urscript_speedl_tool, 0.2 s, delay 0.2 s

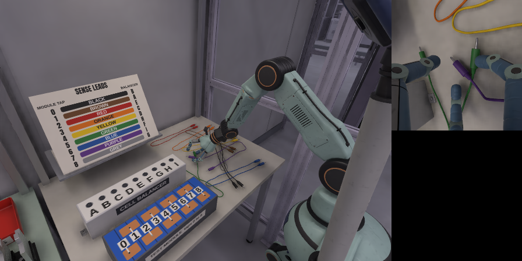R 8 709 876, -65 74 17, 72 67 -19, 56, tips 0 -36 146, 32 20 146, -31 17 147. Base. Camera 742, 2 54 84, 100 -3 0

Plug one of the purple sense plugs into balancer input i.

speedl(in_tool([-0.001, 0.003, 0.006, 0.00, -0.01, 0.02]), a=5)
rq_move(156)
set_thumb([0.000, 0.000, 0.000])
set_index([0.000, 0.000, 0.000])
set_middle([0.000, 0.000, 0.000])
set_base([0.000, 0.000, 0.00])
